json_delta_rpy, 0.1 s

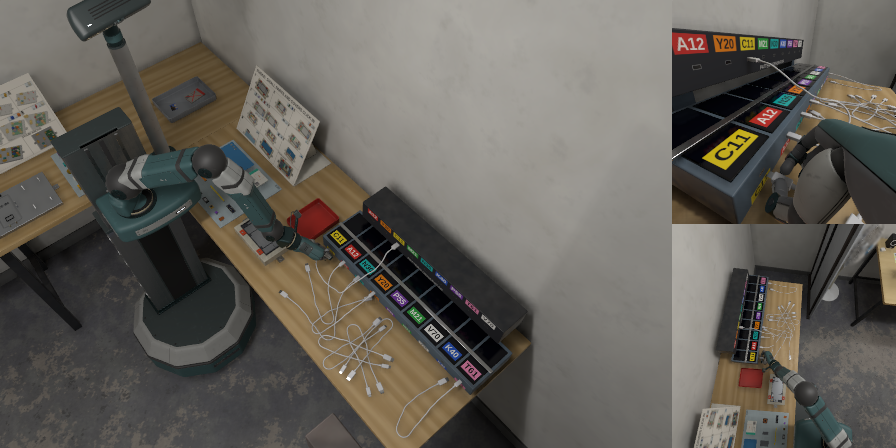R 499 450 28, -5 58 -81, 100 8 0, 2, tips 18 35 107, 18 57 108, 7 45 62. Base. Camera 1367 -139 1703, -46 34 -82, 63 78 -3

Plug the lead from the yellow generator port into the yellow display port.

{"arm": {"position": {"x": -0.3, "y": 1.0, "z": 0.8}, "rotation": {"roll": -0.6, "pitch": 0.1, "yaw": 0.2}, "grip": 0.00}}
